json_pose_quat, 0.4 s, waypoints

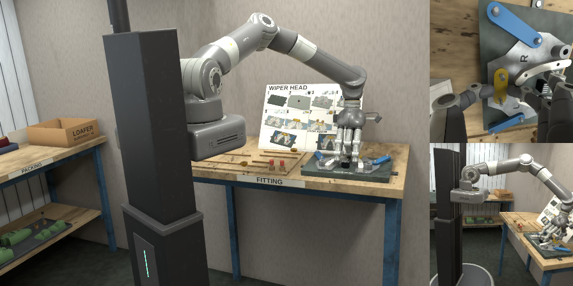R 674 -75 36, -16 -7 -98, -90 -39 17, 21, tips 0 -25 158, 30 95 176, 0 19 161, -30 95 176. Base. Camera -561 -864 523, 59 76 -27, 77 -63 -9
{"arm": {"position": [0.674, -0.075, 0.036], "rotation": [0.074, 0.834, -0.545, -0.046], "gripper": 0.021, "thumb": [0.000, -0.025, 0.158], "index": [0.030, 0.095, 0.176], "middle": [0.000, 0.019, 0.161], "ring": [-0.030, 0.095, 0.176]}, "base": [0.000, 0.000, 0.000]}

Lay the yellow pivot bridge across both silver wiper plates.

{"arm": {"position": [0.674, -0.074, 0.047], "rotation": [0.076, 0.835, -0.543, -0.049], "gripper": 0.035, "thumb": [0.000, -0.031, 0.158], "index": [0.030, 0.113, 0.167], "middle": [0.000, 0.029, 0.160], "ring": [-0.030, 0.115, 0.165]}, "base": [0.000, 0.000, 0.001]}
